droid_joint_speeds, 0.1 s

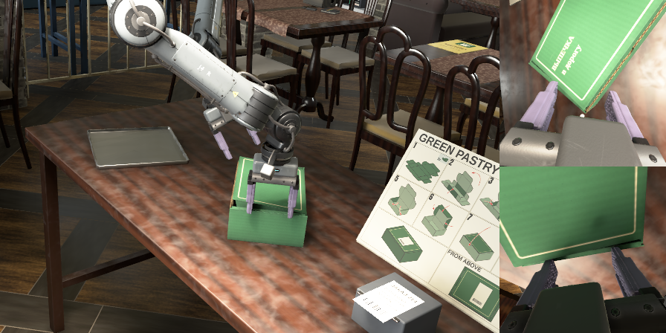R joints 15 3 -23 48 -17 -60 -56, 432 -148 877, 0 0 -100, 100 5 0, 80. L joints 32 26 -111 82 18 -49 29, 337 73 921, 53 -14 -84, -80 -42 -43, 70. Torso joints 767. Base. Camera 460 -1358 1545, -6 90 -43, 99 11 9

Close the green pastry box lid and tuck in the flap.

[-0.01, 0.00, 0.00, 0.01, 0.00, -0.01, 0.00, 0.15, -0.04, -0.46, 0.63, -0.33, -1.53, -0.35, -0.17, 0.25, -0.001, 0.000, 0.000, 0.00]
